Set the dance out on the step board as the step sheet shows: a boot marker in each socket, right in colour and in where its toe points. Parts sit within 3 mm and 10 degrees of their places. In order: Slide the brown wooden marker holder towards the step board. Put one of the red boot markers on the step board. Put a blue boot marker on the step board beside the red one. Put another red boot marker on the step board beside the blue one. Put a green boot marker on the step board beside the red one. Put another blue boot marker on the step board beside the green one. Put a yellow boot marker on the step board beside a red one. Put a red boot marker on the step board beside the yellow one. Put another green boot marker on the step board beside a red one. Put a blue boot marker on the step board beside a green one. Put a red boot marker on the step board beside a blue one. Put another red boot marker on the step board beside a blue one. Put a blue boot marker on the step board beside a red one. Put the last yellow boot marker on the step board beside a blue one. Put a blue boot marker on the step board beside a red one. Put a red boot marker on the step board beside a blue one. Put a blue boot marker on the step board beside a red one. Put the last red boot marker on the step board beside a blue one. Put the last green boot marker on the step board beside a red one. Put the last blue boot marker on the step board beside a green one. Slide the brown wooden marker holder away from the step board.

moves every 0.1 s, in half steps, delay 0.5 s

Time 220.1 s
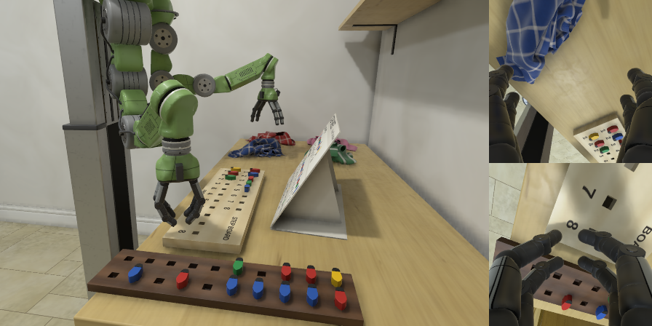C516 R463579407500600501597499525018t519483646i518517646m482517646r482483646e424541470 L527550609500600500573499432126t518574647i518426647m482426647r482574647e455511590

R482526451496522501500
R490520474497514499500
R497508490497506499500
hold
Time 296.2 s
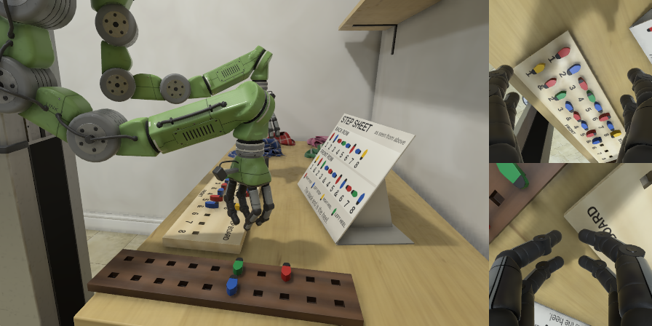C516 R504579404499600501430499571018t518483647i518517647m482517647r482483647e429530402 L513550529501600500573499432126t518574647i518426647m482426647r482574647e442512511

R516524470499474496500
R508514485
hold
hold
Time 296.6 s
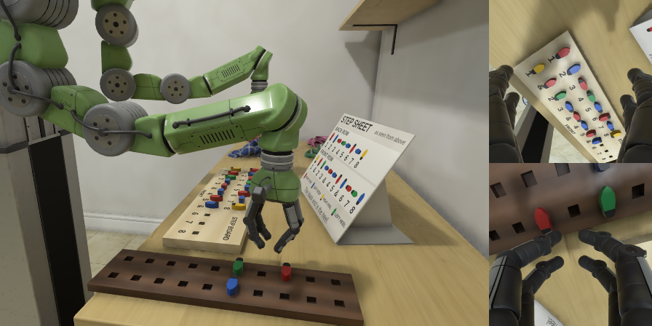C516 R517581382499600501406499533018t518483647i518517647m482517647r482483647e443525394 L513550529501600500573499432126t518574647i518426647m482426647r482574647e442512510

hold
hold
hold
R498514501t500505500i500495500m500494500r500506500
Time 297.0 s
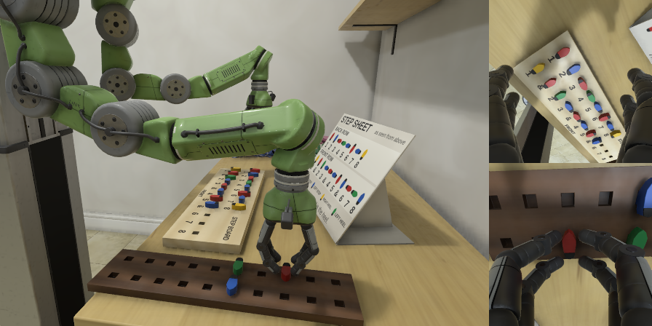C516 R520585376500600501401500517018t518483647i518517647m482517647r482483647e445525392 L513550529500600500573499432126t518574647i518426647m482426647r482574647e442512510

R501524502
R501518502500498500500t500505500i500495500m500494500r500506500
R498508501t500505500i500495500m500493500r500506500
Rt500501499i500499499m500498499r500502499
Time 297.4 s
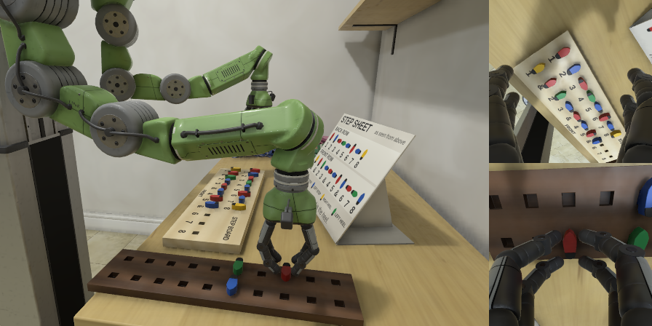C516 R520585376500600500402500517018t518483647i518517647m482517647r482483647e445526392 L513550529500600500573500432126t518574647i518426647m482426647r482574647e442512510

Rt500504498i500493497m500492496r500508496
Rt500509496i500487494m500486493r500514493
R497498499t500512495i500483493m500482492r500518492
R498484501t500511495i500484493
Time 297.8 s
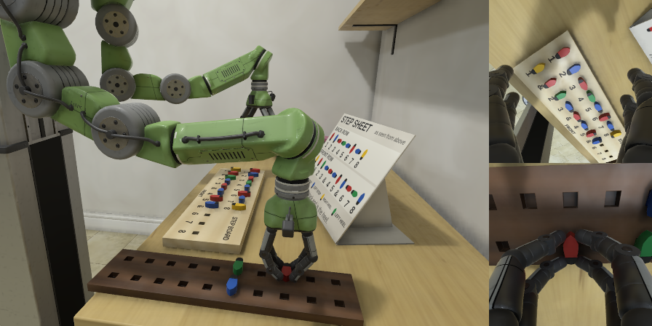C516 R521589376500600500401500516008t518488647i518513647m482512648r482489648e445527392 L513550529500600500573499432126t518574647i518426647m482426647r482574647e442512510

R498470501m500483492
R498456501
R496448501
R492452509
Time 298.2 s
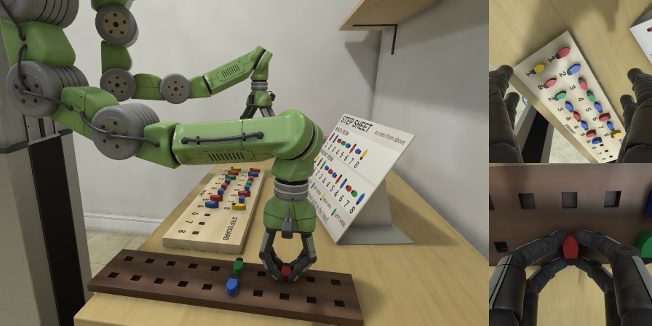C516 R520589376500600500401500516005t518490646i518511646m482511647r482490646e445527392 L513550529500600500573499432126t518574647i518426647m482426647r482574647e442512510

R482464522
R469476541e474492517 Le503502501
R454484559
R441492578
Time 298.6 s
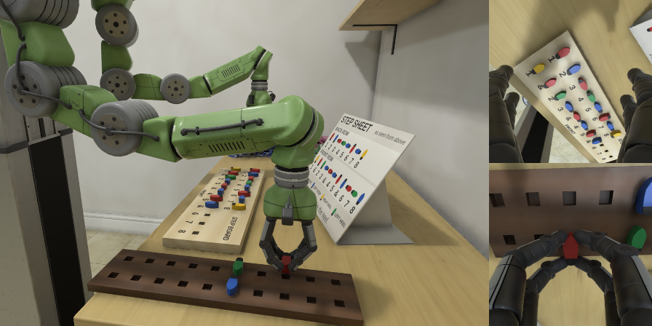C516 R520580376501600500401501517005t518490646i518511646m482511647r482490646e445524392 L513550529500600500573500432126t518574647i518426647m482426647r482574647e442512510

R432498591
R431500593
R429500594501500502500
R429500594
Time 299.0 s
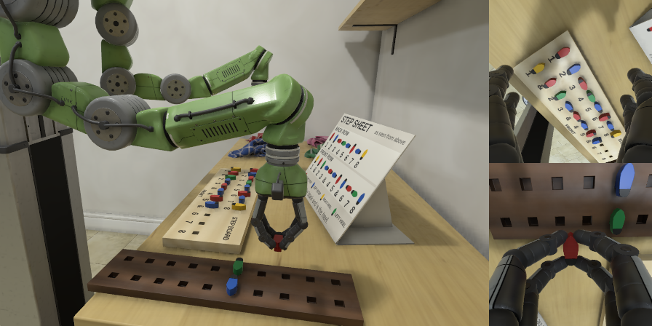C516 R514575385501600500401501517005t518490646i518511646m482511647r482490646e438523396 L513550529500600500573500432126t518574647i518426647m482426647r482574647e442512510

R429502594
R429502594
R430502591
R436514583
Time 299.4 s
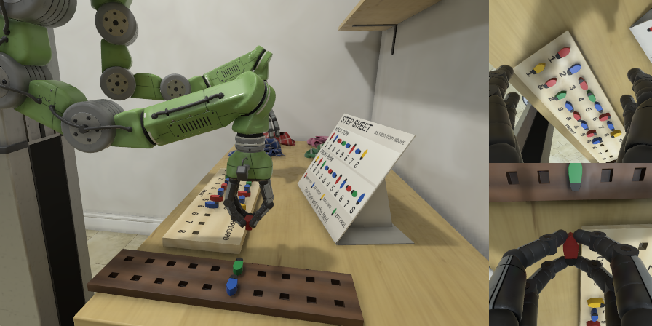C516 R499574405501600499401501517005t518490646i518511646m482511647r482490646e423527402 L513550529500600500573500432126t518574647i518426647m482426647r482574647e442512511

R448528569
R463536547
R477536528
R490524514
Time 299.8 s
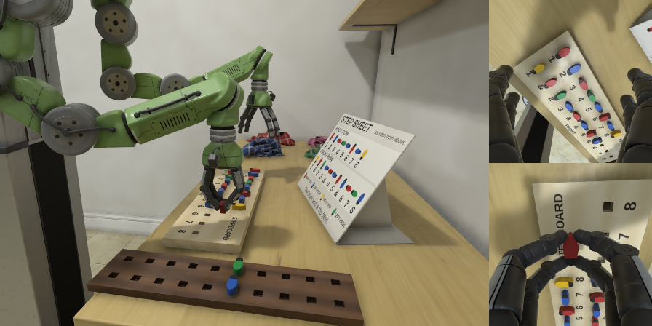C516 R484574426501600499401501517005t518490646i518511646m482511647r482490646e412529404 L513550529500600500573500432126t518574647i518426647m482426647r482574647e442512511

hold
hold
R497498499
hold
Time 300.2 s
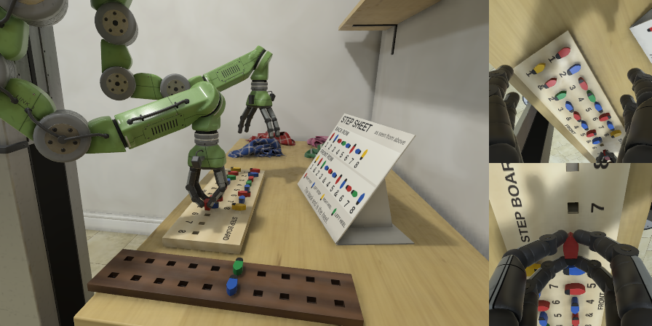C516 R476582437500600499401500517005t518490646i518511646m482511647r482490646e408533403 L513550529500600500573499432126t518574647i518426647m482426647r482574647e442512510

hold
R500502500
R500506500
R499510498
R497510499
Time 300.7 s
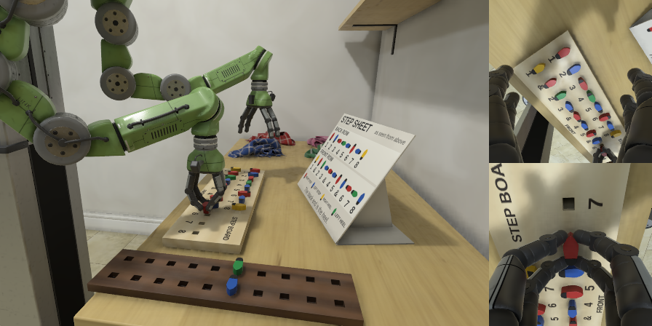C516 R476582438500600500401500517005t518490646i518511646m482511647r482490646e408533403 L513550529500600500573499432126t518574647i518426647m482426647r482574647e442512511

R497510499
R497510499
R497510499
R497510499
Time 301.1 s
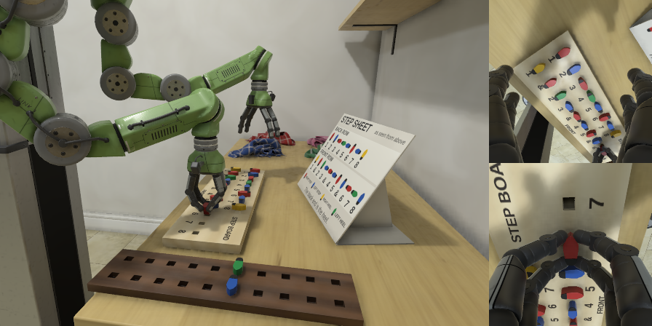C516 R476584438500600500401500517005t518490646i518511646m482511647r482490646e408533403 L513550529500600500573499432126t518574647i518426647m482426647r482574647e442512511

hold
hold
R497500499
hold
